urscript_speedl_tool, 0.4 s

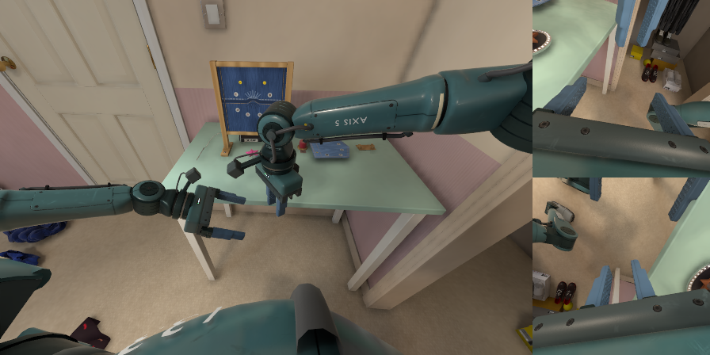R 24 346 291, 1 100 0, -50 1 87, 30. L -66 385 287, 91 40 6, 7 0 -100, 98. Base. Camera 432, 0 66 75, 100 0 0

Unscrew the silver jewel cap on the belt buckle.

speedl(in_tool([0.013, 0.012, 0.007, 0.01, 0.00, 0.36]), a=5) # right
rq_move(185) # right
speedl(in_tool([0.000, 0.000, 0.000, 0.00, 0.00, 0.00]), a=5) # left
rq_move(28) # left
set_base([0.000, 0.000, 0.000])
